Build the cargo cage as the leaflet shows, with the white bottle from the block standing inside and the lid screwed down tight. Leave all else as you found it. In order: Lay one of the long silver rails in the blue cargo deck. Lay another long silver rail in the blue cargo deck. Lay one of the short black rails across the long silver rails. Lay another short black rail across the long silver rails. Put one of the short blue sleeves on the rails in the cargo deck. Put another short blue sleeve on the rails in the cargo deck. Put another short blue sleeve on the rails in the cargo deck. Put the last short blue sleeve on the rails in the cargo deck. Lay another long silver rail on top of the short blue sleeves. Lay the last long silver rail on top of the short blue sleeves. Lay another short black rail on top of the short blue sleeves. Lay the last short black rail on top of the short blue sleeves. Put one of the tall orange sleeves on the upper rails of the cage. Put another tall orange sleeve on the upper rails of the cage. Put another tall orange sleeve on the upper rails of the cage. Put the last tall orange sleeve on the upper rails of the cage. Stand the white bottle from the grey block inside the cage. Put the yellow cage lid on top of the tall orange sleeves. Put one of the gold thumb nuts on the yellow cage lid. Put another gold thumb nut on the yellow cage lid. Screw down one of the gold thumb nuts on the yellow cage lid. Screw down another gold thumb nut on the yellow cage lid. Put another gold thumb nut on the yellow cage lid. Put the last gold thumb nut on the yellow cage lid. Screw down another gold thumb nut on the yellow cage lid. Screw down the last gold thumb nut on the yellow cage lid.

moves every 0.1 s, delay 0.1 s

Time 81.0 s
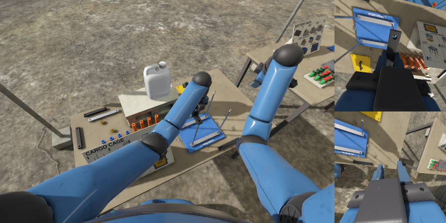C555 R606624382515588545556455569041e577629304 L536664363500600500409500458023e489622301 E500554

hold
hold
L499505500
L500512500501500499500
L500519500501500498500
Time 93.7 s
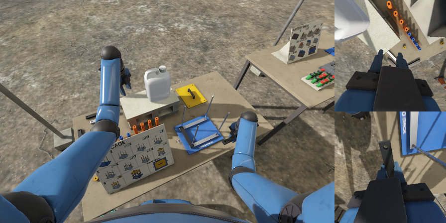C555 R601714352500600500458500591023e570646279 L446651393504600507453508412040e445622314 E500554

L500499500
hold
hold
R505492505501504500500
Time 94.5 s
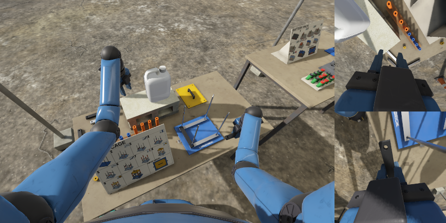C555 R606708357499600502468498595023e573644283 L446651393504600507453508412040e445622314 E500554

R521471521501515501500
R516472520500516501500
R510477517498517501500
R503483515498518501500
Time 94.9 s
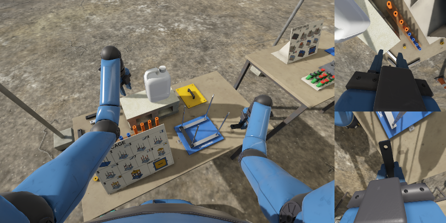C555 R614697366498600502491498600023e579637292 L446651393504600507453508412040e445622314 E500554

R497488513498518500500
R494490512499517499500
R494489512500517499500
R495489513500518500500
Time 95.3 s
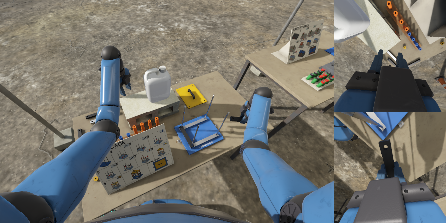C555 R613692372499600500519500598023e580632299 L446651393504600507453508412040e445622314 E500554

R495488513500518500500
R494487513501518499500
R494487513501518499500
R493485514501517500500
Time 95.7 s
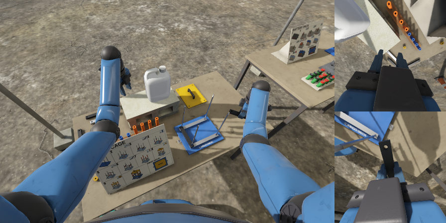C555 R611687378500600501545499589023e580629303 L446651393504600507453508412040e445622314 E500554

R491482515501517501500
R486480515501518501500
R481477517501518501500
R474477519500517501500
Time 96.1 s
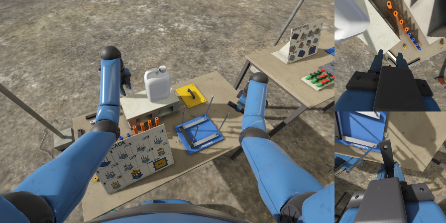C555 R606679385499600503568499574023e579625307 L446651393504600507453508412040e445622314 E500554

R469478521499516501500
R471483519498514500500
R477488517499513500500
R484491514499511500500
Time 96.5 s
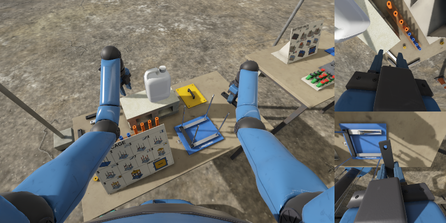C555 R594671393499600501583500556023e574618315 L446651393504600507453508412040e446622314 E500554

R489493511499509500500
R492494507500507500500
R494496505500505499500
R496497504500504499500
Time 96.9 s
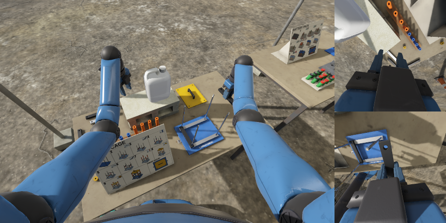C555 R589668398500600500590500545023e572613319 L446651393504600507453508412040e445622314 E500554

R497498502
R499499500
hold
hold
hold
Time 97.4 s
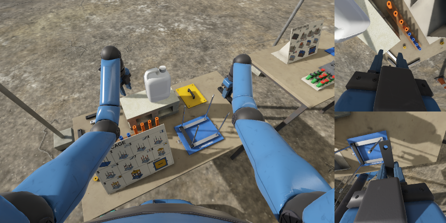C555 R588668399500600500591500542023e571611320 L446651393504600507453508412040e445622314 E500554

hold
hold
R496500497
R492500494
R489500491
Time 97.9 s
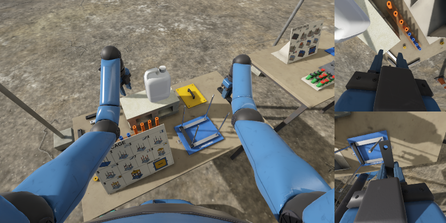C555 R587668398500600500591500542023e571612320 L446651393504600507453508412040e445622314 E500554

R487500490
R486501490
R486501490
R489501491
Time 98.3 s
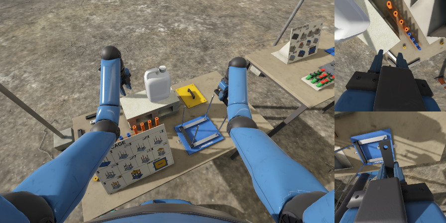C555 R581668394500600501591499542023e568619316 L446651393504600507453508412040e445622314 E500554

R492501493
R494500496499500501500
R497500498
R499500499
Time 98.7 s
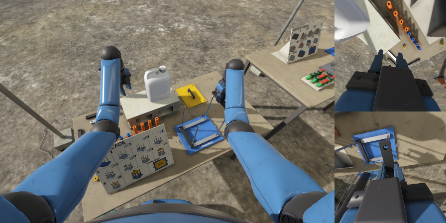C555 R578669391500600500591500542023e566622313 L446651393504600507453508412040e445622314 E500554

R500501500
R500501500
R500502500
R500503499
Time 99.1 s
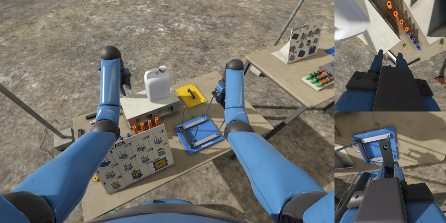C555 R578670391500600500591501542023e566622313 L446651393504600507453508412040e445622314 E500554

R500504499
R500505500
R500504500
hold
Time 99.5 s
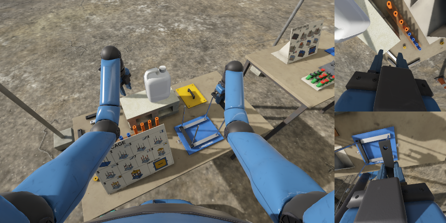C555 R578672391500600500591501542023e566622313 L446651393504600507453508412040e445622314 E500554

R500500499
hold
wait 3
R500505500501500499500
R500513500501500498500
